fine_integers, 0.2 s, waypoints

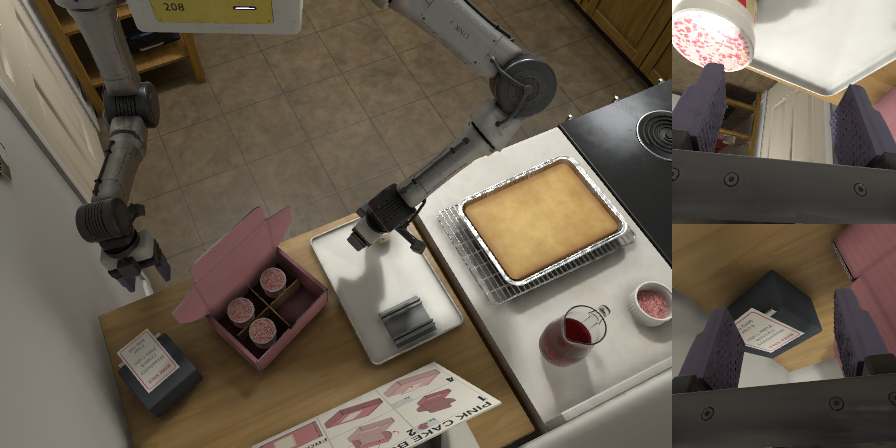R 434 -159 162, 23 23 -95, -27 95 17, 66. L 283 291 99, -21 -23 -95, 75 -66 0, 76. Base. Camera 888 240 1242, -48 -2 -88, -3 100 0
43395,-15899,16154,-3659,28433,2962,6555,28291,29136,9875,27249,12239,-4299,7637,0,0,0

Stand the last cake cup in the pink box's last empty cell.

43399,-15855,16158,-3782,28390,2836,6555,24396,32934,9218,27278,12207,-4323,7637,-42,-34,3
